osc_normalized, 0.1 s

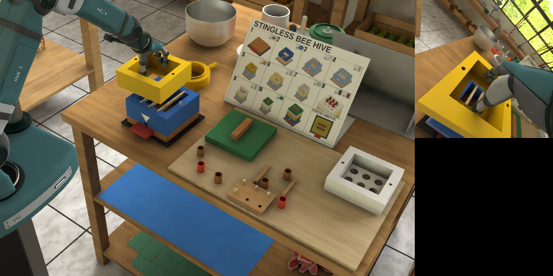R 52 621 184, -1 2 -100, 3 100 2, 87, tips 13 1 126, 21 106 124, 4 99 128. Base. Camera 850 -428 1053, -37 66 -66, 86 52 4

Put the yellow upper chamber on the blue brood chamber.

[0.057, -0.018, -0.014, 0.000, 0.000, -0.026, -1.00, 0.000, 0.000, 0.000, 0.000, 0.000, 0.000, 0.000, 0.000, 0.000, 0.000, 0.000, 0.000]
